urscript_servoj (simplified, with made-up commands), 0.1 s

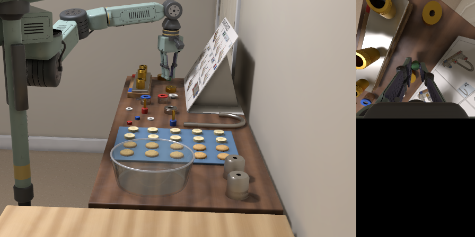R joints -52 101 85 75 81 97 74, 811 148 54, 0 0 -100, 99 -13 0, 19. Torso joints 618. Base. Camera -377 -1419 558, 59 74 -33, 79 -61 5
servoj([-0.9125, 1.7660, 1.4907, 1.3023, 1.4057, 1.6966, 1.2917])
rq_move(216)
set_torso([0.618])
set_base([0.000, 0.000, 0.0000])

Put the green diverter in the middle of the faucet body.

servoj([-0.9785, 1.8118, 1.4425, 1.3618, 1.3607, 1.7422, 1.2828])
rq_move(227)
